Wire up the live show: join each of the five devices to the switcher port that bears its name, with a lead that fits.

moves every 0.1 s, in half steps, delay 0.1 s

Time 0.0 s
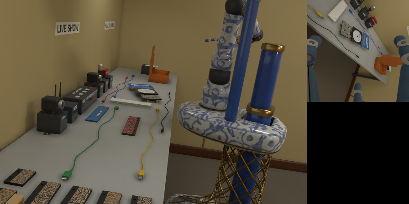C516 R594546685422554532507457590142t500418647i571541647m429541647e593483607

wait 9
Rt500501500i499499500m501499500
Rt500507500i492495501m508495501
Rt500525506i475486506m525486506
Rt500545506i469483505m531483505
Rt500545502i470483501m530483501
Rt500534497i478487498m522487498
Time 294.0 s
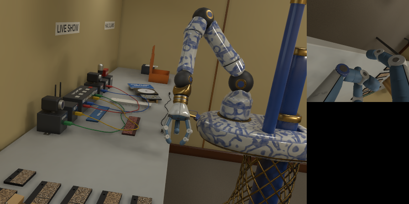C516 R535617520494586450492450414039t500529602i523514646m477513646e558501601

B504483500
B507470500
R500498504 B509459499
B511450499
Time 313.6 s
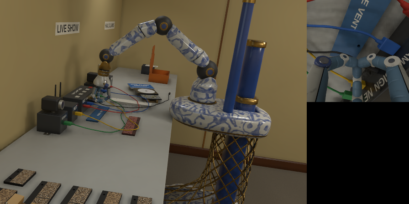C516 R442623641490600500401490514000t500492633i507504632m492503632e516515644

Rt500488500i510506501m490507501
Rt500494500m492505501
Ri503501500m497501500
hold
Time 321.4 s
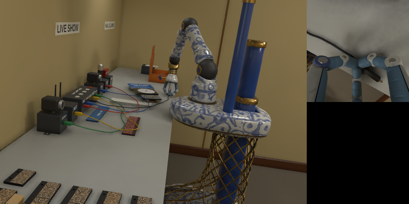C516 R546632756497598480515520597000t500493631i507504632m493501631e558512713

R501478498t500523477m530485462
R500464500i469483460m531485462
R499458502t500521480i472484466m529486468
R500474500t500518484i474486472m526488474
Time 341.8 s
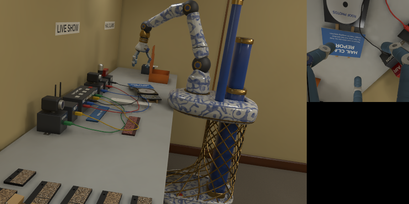C516 R489584761490599503401490509104t500441647i552530647m448530647e558487720

R530476497t500487501i514508500m486508500
R520484498t500490499
R510492499
hold
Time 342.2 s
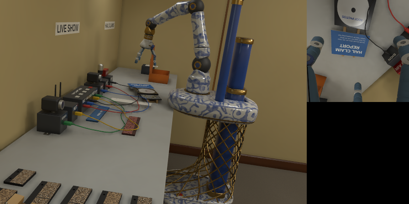C516 R496578760490599503401490509142t500420647i571541647m429541647e564485716

Rt500499500
hold
hold
hold
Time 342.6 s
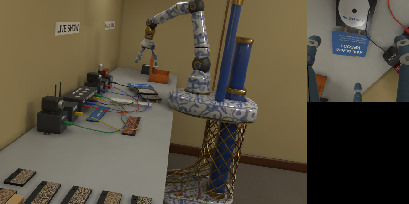C516 R496578760491600503401491509142t500418646i571541647m429541647e564485716

hold
hold
hold
hold
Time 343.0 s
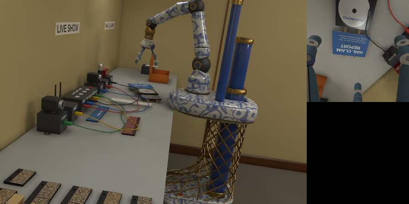C516 R496578760491600503401491509142t500418647i571541647m429541647e564485716

hold
hold
hold
hold
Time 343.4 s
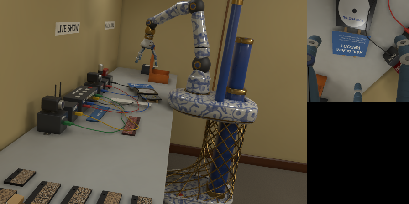C516 R496578760491600503401491509142t500418647i571541647m429541647e564485716

done
